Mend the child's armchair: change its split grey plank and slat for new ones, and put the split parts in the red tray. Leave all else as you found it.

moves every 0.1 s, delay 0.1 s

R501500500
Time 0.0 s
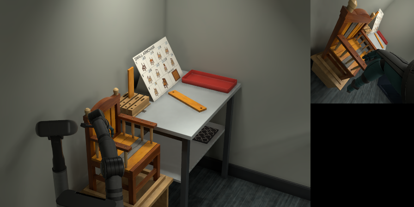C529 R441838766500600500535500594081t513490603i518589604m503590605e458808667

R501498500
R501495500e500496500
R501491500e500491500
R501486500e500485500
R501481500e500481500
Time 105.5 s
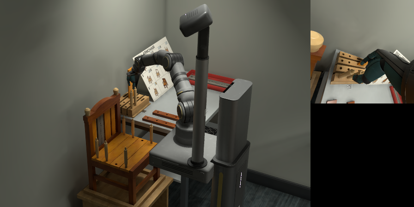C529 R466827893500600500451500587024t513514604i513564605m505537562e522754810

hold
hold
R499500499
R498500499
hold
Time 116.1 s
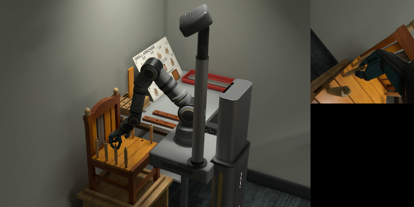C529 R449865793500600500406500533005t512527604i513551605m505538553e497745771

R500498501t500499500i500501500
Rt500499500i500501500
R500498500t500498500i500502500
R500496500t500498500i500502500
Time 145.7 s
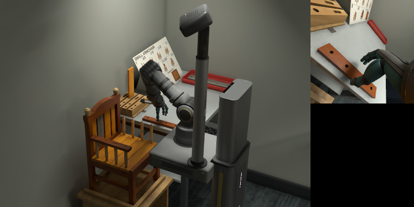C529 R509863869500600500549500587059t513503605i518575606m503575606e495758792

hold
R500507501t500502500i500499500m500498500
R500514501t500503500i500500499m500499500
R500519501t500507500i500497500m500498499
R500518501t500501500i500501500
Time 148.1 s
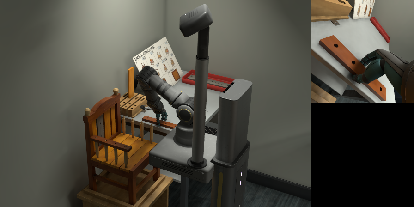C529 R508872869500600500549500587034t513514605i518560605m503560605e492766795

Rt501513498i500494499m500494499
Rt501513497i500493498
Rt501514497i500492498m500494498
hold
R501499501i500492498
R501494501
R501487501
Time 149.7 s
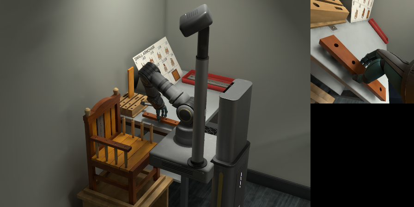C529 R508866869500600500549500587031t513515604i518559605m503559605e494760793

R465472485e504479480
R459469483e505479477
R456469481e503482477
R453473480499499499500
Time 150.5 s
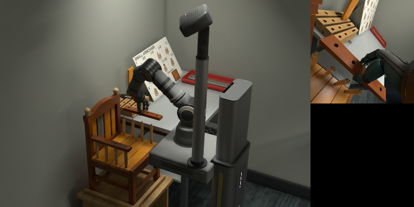C529 R481849857501600500548500588031t513515604i518559605m503559605e494750779

R490518499
R497514501
hold
hold
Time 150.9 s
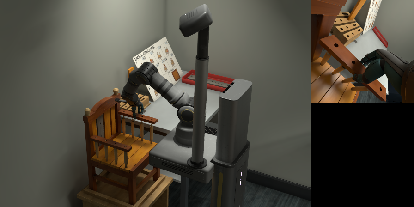C529 R476854856501600499548500588031t513515604i518559605m503559605e491755780

hold
R500503501500499500500
R499506502
R498509503
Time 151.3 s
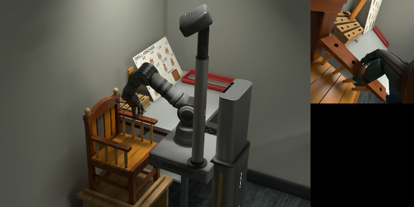C529 R476855856501600499548500588031t513515604i518559605m503559605e491755780

R499508502
R499507501
R500506500
R500505500
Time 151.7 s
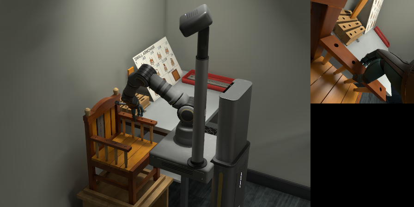C529 R475858856501600499547500588031t513515604i518559605m503559605e489758781

R501504500
hold
hold
hold
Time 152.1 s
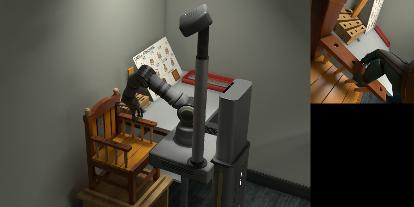C529 R475860856501600499547500588031t513515604i518559605m503559605e489759781

R500501501
R500502500
R500504500
R500504500
hold
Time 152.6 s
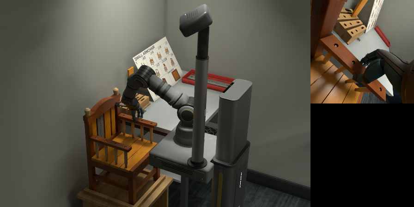C529 R475861856501600499547500588031t513515604i518559605m503559605e488759781

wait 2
Rt500507499i500496499m500497499
Rt500501500i500499500m500499500
R500499500t500499500i500501500m500501500
R500496500t500499500i500502500m500502500
R500486500t500498500i500503500m500503500
R498473499t500498500i500503500m500503500
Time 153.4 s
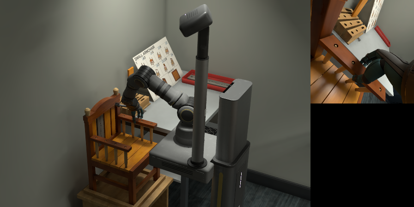C529 R475861856501600499547500588035t513513604i518561605m503561605e488759781

R490458495500503500500t500492500i500509500m500510500
R479449489500505500500i500510500m500511500
R468444484500507500500t500495500i500509500
R461443479500508500500
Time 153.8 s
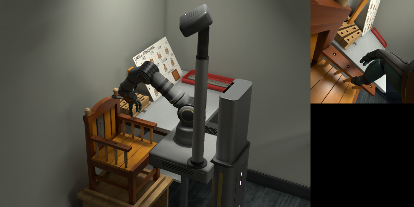C529 R471846854501600500551500586051t513507605i518570605m503571605e492753778

R457444476500508500500
R453447472500508500500
R451451469500506499500
R448456466
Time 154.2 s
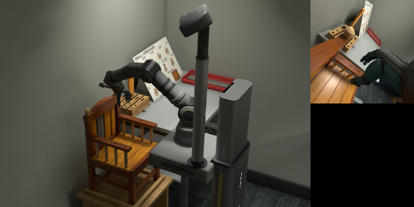C529 R455826845501600500559500581055t513506604i518573605m503573605e494748773

R446463464499500500500
R443469461499497500500
R442477458500494500500
R441485456500491500500
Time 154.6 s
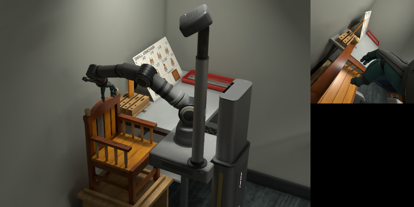C529 R436813832501600500559500581055t513506604i518573605m503573605e490753770

R445496457500490501500
R451505462500490501500
R465515472500492501500
R479523483
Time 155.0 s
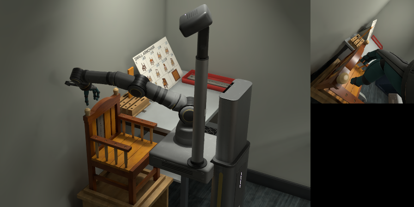C529 R417812817501600500549499587055t513506604i518573605m503573605e482765769

R491528493
R497527499500499501500
R500519501
hold
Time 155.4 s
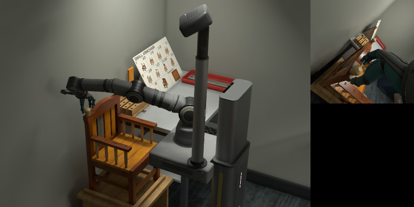C529 R413821813500600500546500589055t513506604i518573605m503573605e479772768

hold
hold
Rt500503500i500497500m500497500
R501499500500499500500t500506500i500494500m500495500
hold
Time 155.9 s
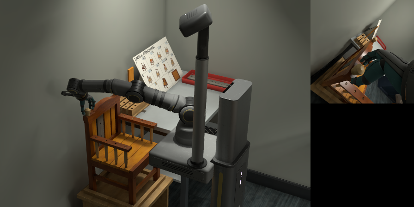C529 R413822814500600500546500589053t513507604i518572605m503572605e479772768

R501499500500498500500t500505500i500495500m500495500
R501500501499497500500t500504500i500495500m500495500
R501500501499495500500t500504500i500495500m500495500
R501499501500492500500t500504500i500495500m500495500
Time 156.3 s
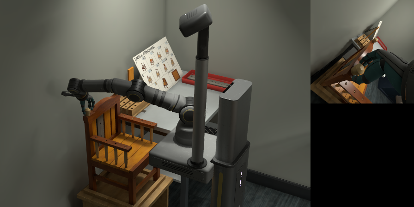C529 R413822813500600500543500590040t513513605i518565605m503566605e480770767

R501499501500487500500t500504500i500495500m500495500
R501499501500478500500t500504500i500495500m500495500
R501499501500469500500t500504500i500495500m500495500
R501499501500463500500t500504500i500495500m500495500
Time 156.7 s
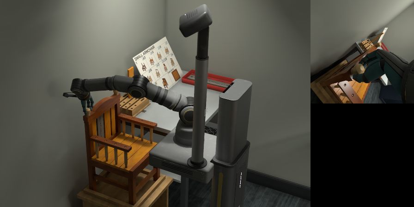C529 R414822814500600500525500597030t513517605i518559605m503560605e482764764

R501499500500463501500t500504500i499500500m500495500
R500500500500474501500t499500500m500495500
R500499500500487500500t500501500i500498500m500499500
Rt500508498i500492498m500498498
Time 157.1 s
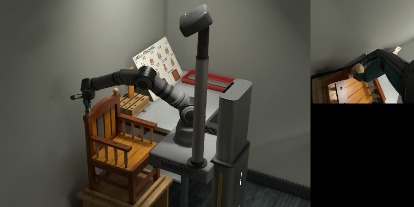C529 R414822814500600500486500599026t513519605i517559606m503555606e490752762

Rt501514497i500489498m501496498
R500500500t501519494i500486496m501493497
R500500500500496501500t502520494i500486496
R500500501500479501500t502517495i499487496m500494498
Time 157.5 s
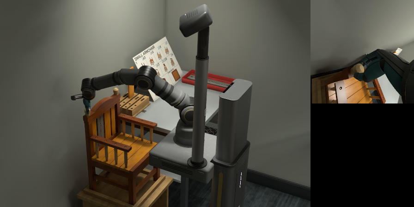C529 R414822814500600500485500599022t513521604i518557606m504555605e490751762

R500500501499459500500t502515496i499488496
R500500501499445500500t502514496i499489497m500495498
R500501501499440500500t501511498i500491498m500496499
R500501500499440500500t501511497
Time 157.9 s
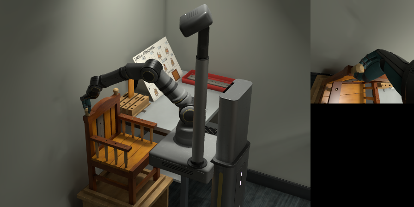C529 R414822814500600500440501580022t513521604i518557605m503555605e497745766

R500501500500440500500t501512497i500490497
R499502500499440500500e528513574
R499501500499440501500
R499500500498439501500
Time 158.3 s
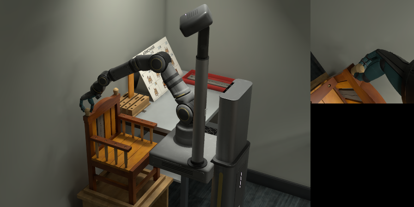C529 R413822814501600501402501520023t512521604i518557605m503555605e506743786

R499499500498439501500
R499499500498438501500
R499499500498441500500i499492498m501497499
R500500500498457500500
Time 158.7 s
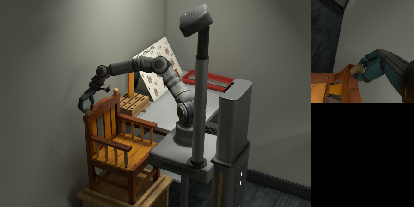C529 R413822814500600501415500448023t513520604i518556605m503554605e508758806

hold
R501500500499493500500
hold
hold
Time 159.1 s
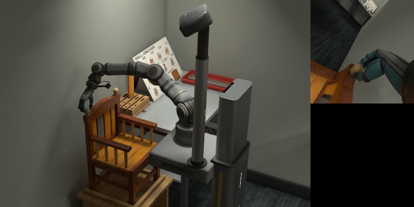C529 R413822814499600499433499426023t515520604i517557605m504554605e501769808

R501500500500502499500t499510498i500494499m500499500
R501500500500508499500t500504500i500498500
R501500500500526499500t500499500i500501500m500501500
R501500500500546500500
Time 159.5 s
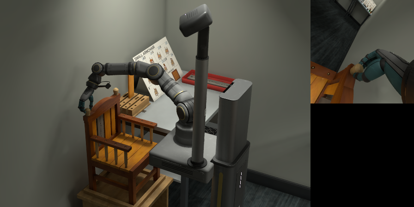C529 R413822814500600499429500430024t514519605i517557606m504554605e502768808

R502501500500560500500t501499500i500502500m500502500
R502501500500565500500t501498500i500503500m500503500
R502502500500565499500i500502500
R502500501501563500500t500499500
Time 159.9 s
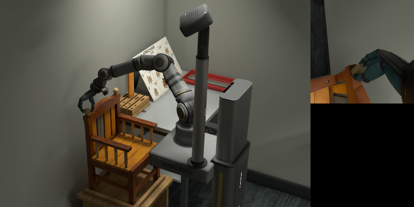C529 R413823814501600499400501492029t514517605i517560605m504557605e510752802

R501498501501561500500t500501500
R501496501501559501500
R500495501501560501500
R500495501502563500500m500499499
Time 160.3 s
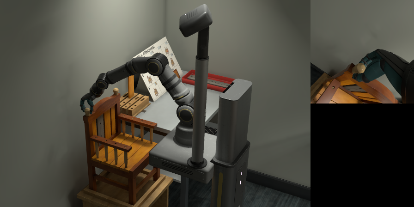C529 R414823814501600498421502561030t514517605i517561605m504558605e503742778

R499496501503565499500i500499500e466528464
R499497500503567499500m500501500
R500499500502564499500t499500500m500503501
R500499499502557499500
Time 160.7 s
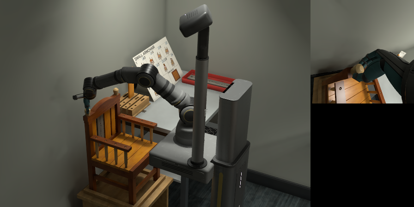C529 R414822814500600499488501599029t514517605i517560605m504558605e492750764

R500500499501551499500i500501500m500502500
R500500499501536499500
R501501499500520499500
Rt499501500
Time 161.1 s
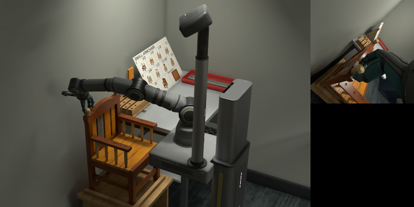C529 R413822814500600500543500590031t514517605i517560605m504560605e481768766

hold
hold
R500499500500499500500t500502500i500499500m500499500
R500499501500498500500t500506500i500495500m500495500
R500499501500496500500
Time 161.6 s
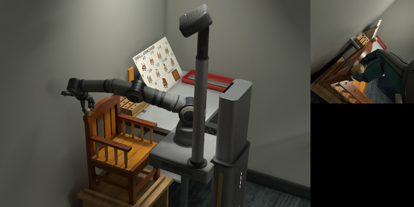C529 R414822813501600500546500589030t513518605i517561605m504560605e479772768

R501499501500494500500t500503500i500499500m500495500
R501500500500491500500t500503499i500498499m500501500
R501500501500486501500t500507498i500495499m500499500
R500499502500470501500t500512497i500492498m500498499
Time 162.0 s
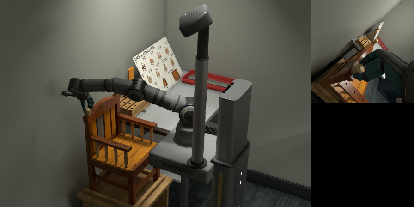C529 R414822813501600500540500592025t513520605i518559606m503557605e481768766

R501499502500453500500i500492498m500497499
R501499502500441500500
R501499501499437500500t500513497m500497499
R501500501499436501500
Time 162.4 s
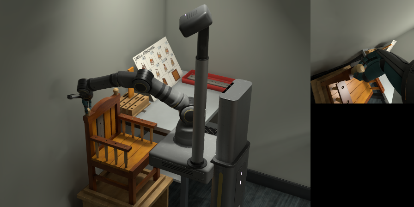C529 R413822814500600500493500600024t513521605i518557605m503557605e489753762

R501500501499436501500i500493499
R501501502500438501500
R500501502500440500500
R500501502500440500500
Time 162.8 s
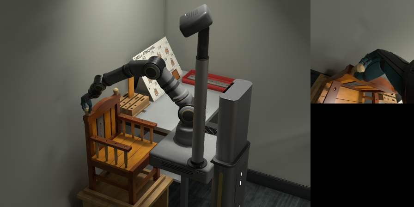C529 R414822813500600500425501566023t513522605i518558606m503557605e501742772

R499501502499439500500
R499499502498437501500
R498499502497436501500
R498498502497436501500
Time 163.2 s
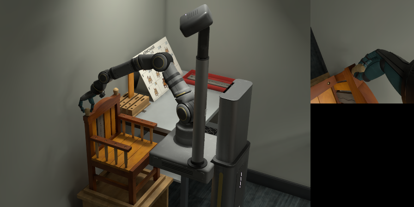C529 R414822813501600501400501498023t513522605i518558606m503557605e509747796

R498499502498437501500
R499499502498453501500
hold
hold
